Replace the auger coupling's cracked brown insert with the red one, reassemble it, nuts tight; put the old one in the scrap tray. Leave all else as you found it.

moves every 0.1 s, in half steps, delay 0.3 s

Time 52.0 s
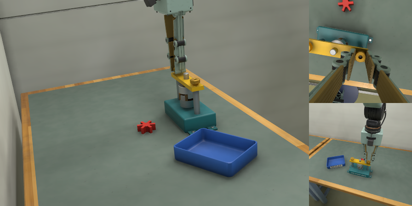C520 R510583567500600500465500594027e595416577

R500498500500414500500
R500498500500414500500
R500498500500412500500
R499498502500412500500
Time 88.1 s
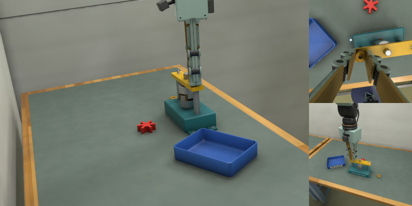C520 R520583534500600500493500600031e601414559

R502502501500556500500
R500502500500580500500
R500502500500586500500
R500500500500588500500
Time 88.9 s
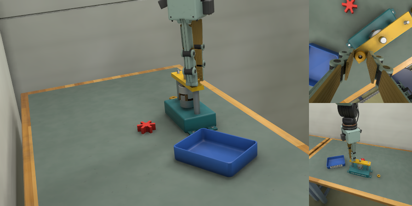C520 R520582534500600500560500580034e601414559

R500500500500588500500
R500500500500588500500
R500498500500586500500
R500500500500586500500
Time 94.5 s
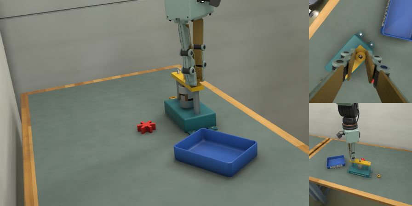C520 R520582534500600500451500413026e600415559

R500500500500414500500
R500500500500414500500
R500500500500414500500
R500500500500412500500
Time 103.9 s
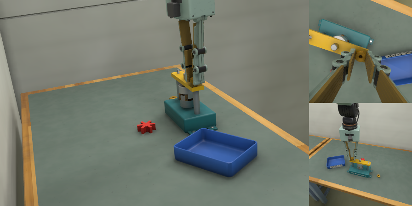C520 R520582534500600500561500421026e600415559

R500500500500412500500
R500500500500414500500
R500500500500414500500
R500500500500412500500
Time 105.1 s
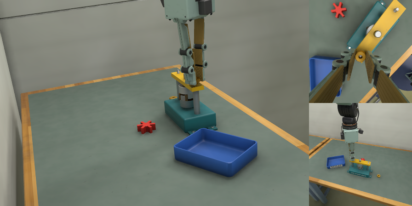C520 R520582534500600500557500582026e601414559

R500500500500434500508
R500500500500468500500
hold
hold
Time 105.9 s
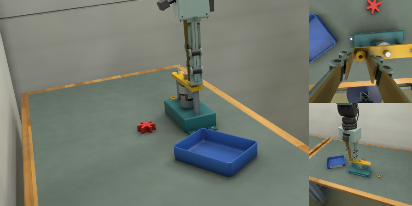C520 R520582534500600500493500600035e601414559

R500500500500588500500
R500500500500586500500
R500500500500586500500
R500500500500586500500
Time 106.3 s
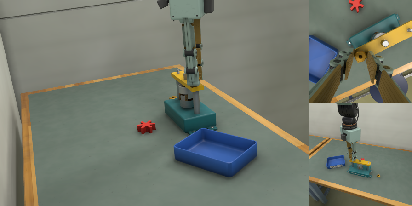C520 R520582534500600500547500588035e601414559

R500500500500586500500
R500500500500586500500
R500500500500588500500
R500500500500588500500
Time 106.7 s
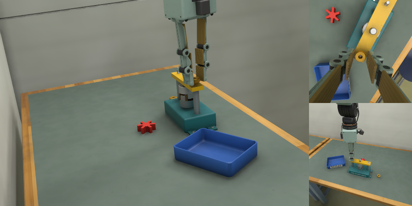C520 R520582534500600500590500545035e601414559

R500500500500586500500
R500500500500586500500
R500500500500588500500
R500500500500588500500
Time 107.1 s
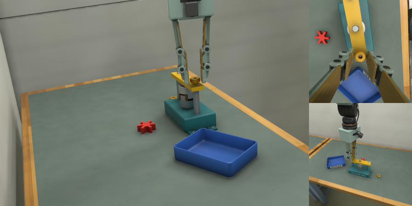C520 R520582534500600500599500484035e601414559

R500500500500586500500
R500500500500586500500
R500500500500586500500
R500500500500586500500
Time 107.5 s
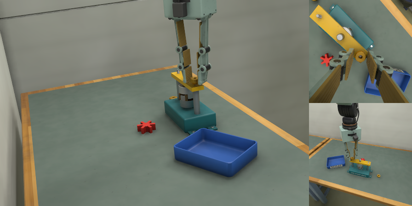C520 R520582534500600500570500429035e601414559

R500500500500588500500
R500500500500588500500
R500500500500586500500
R500500500500586500500
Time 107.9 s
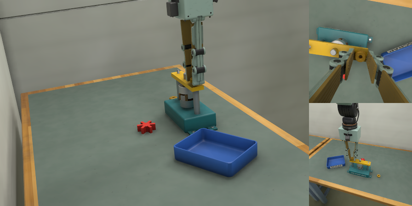C520 R520582534500600500516500401035e601414559

R500500500500586500500
R500500500500586500500
R500500500500588500500
R500500500500588500500
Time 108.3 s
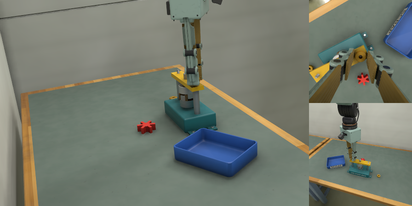C520 R520582534500600500455500411035e601414559

R500500500500586500500
R500500500500586500500
R500500500500586500500
R500500500500586500500
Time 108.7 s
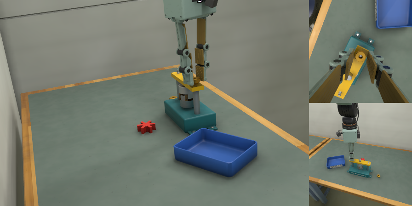C520 R520582534500600500411500454035e601414559

R500500500500588500500
R500500500500588500500
R500500500500586500500
R500500500500586500500
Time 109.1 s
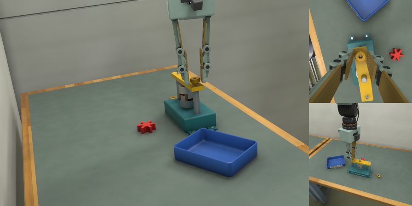C520 R520582534500600500401500514035e601414559

R500500500500586500500
R500500500500576500483
R500500500500546500500
hold
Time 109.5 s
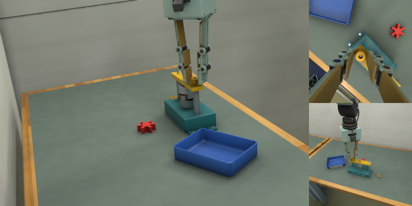C520 R520582534500600500428500570035e601415559

hold
hold
hold
hold
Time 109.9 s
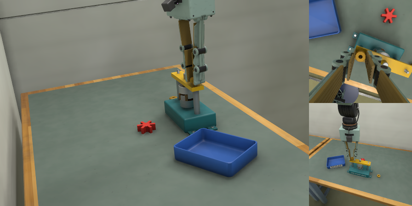C520 R520582534500600500451500587027e601415559

hold
R500500500500466500500
R500500500499430502500
R500500500499414502500
R500500500500414500500
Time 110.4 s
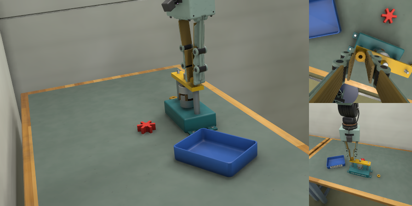C520 R520582534500600500443500582026e600415559

R500500500501412498500
R500500500502412501500
R500500500500414500500
R500500500500414500500
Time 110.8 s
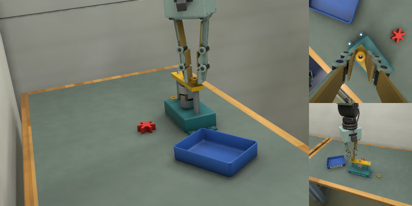C520 R520582534500600500406500534026e601414559

R500500500500412500500
R500500500500412500500
R500500500500414500500
R500500500500414500500
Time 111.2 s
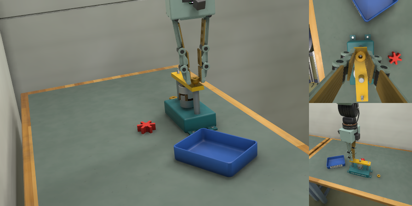C520 R520582534500600500404500472026e601414559

R500500500500414500500
R500500500500412500500
R500500500500412500500
R500500500500412500500
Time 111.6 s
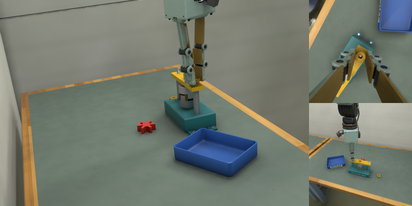C520 R520582534500600500438500422026e601414559

R500500500500414500500
R500500500500414500500
R500500500500414500500
R502500501499412502500
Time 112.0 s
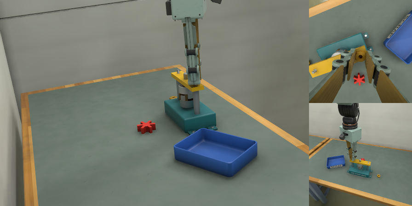C520 R520582534500600500496500400026e600415559

R500500500500412500500
R500500500500414500500
R500500500500414500500
R500500500500414500500
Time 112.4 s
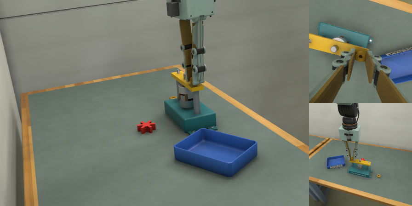C520 R520582534500600500555500417026e601414559

R500500500500412500500
R500500500502412501500
R500500500499412502500
R500500500500414500500
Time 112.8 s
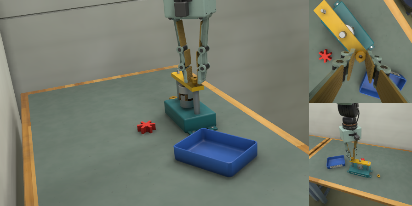C520 R520582534501600500593499464026e601414559

R500500500500414500500
R500500500502414501500
R500500500500412500500
R500500500500412500500
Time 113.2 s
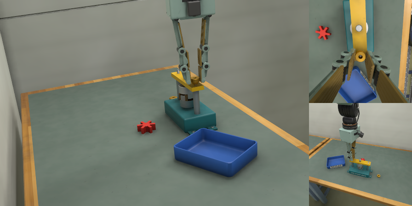C520 R520582534500600500597500526026e601414559

R500500500500414500500
R500500500500414500500
R500500500500414500500
R500500500500412500500
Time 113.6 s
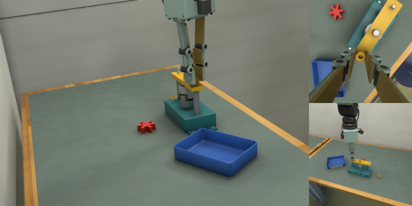C520 R520582534500600500563500578026e601414559

R500500500500412500510
R500500500500434500508
hold
R500500500500494500500
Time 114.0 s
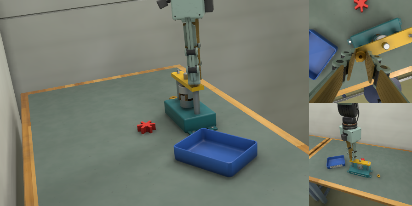C520 R520582534500600500506500600026e601414559

hold
R500500500500522500500
R500500500500554500500
R500500500500578500500
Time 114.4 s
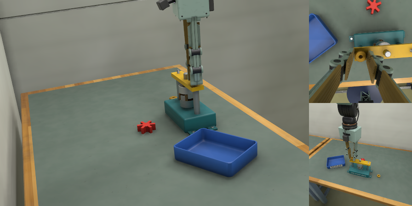C520 R520582534500600500492500600035e601414559

R500500500500584500500
R500500500500584500500
R500500500500584500500
R500500500500586500500
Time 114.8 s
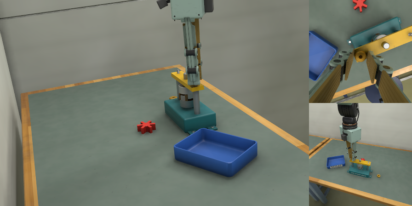C520 R520582534500600500538500592034e601414559

R500500500500586500500
R500500500500584500500
R500500500500584500500
R500500500500584500500
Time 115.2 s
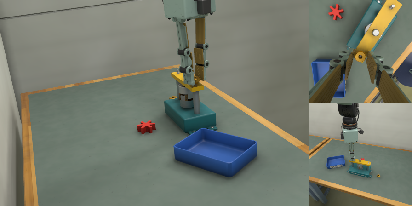C520 R520582534500600500585500553034e601414559

R500500500500584500500
R500500500500584500500
R500500500500584500500
R500500500500584500500
